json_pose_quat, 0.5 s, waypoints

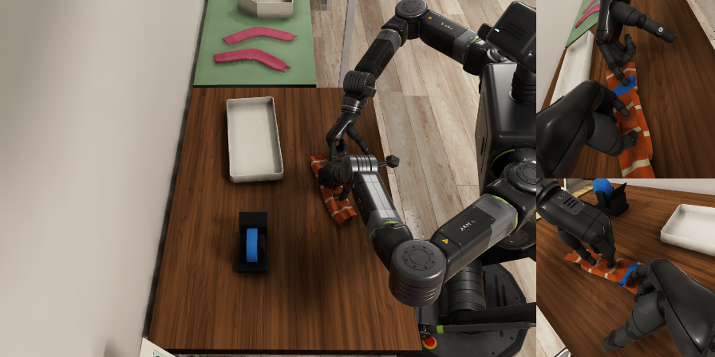R 420 -9 34, -45 51 -73, 83 55 -12, 68, tips 15 -12 123, 16 98 126, 6 43 75, -10 40 66, -21 39 60. L 439 102 26, 0 0 -100, -53 85 0, 14, tips 15 -27 124, 16 -69 125, 7 -44 72, -10 -40 64, -21 -39 58. Base. Camera 421 1033 1078, 15 -66 -74, -98 -21 -1
{"right": {"position": [0.420, -0.009, 0.034], "rotation": [0.345, -0.460, -0.809, -0.120], "gripper": 0.068, "thumb": [0.015, -0.012, 0.123], "index": [0.016, 0.098, 0.126], "middle": [0.006, 0.043, 0.075], "ring": [-0.010, 0.040, 0.066], "little": [-0.021, 0.039, 0.060]}, "left": {"position": [0.439, 0.102, 0.026], "rotation": [0.000, -0.273, 0.962, -0.002], "gripper": 0.014, "thumb": [0.015, -0.027, 0.124], "index": [0.016, -0.069, 0.125], "middle": [0.007, -0.044, 0.072], "ring": [-0.010, -0.040, 0.064], "little": [-0.021, -0.039, 0.058]}, "base": [0.000, 0.000, 0.000]}

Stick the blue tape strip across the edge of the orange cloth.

{"right": {"position": [0.418, -0.009, 0.031], "rotation": [0.348, -0.462, -0.808, -0.113], "gripper": 0.064, "index": [0.013, 0.092, 0.127], "ring": [-0.011, 0.040, 0.066]}, "left": {"rotation": [0.000, -0.274, 0.962, -0.001], "index": [0.015, -0.069, 0.125], "middle": [0.006, -0.044, 0.073], "ring": [-0.010, -0.040, 0.065], "little": [-0.021, -0.040, 0.058]}}
